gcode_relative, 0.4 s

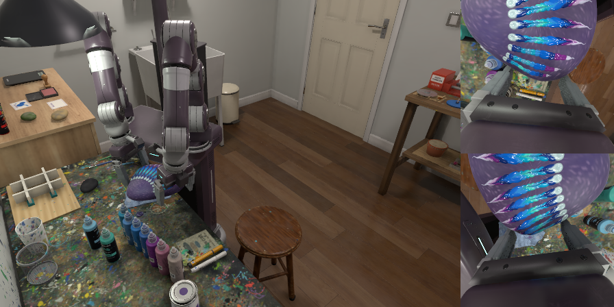R 271 93 184, -3 20 -98, 100 5 -2, 91. L 294 270 186, -9 -20 -98, -94 35 1, 94. Base. Camera 866 773 829, -73 -39 -56, -47 88 0

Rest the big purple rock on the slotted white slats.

T1 G91 G1 X6.1 Y-62.4 Z13.3 A0.4 B0.2 C3.4 S89.5
T2 G91 G1 X-3.1 Y-60.3 Z12.4 A0.2 B0.4 C2.9 S91.9
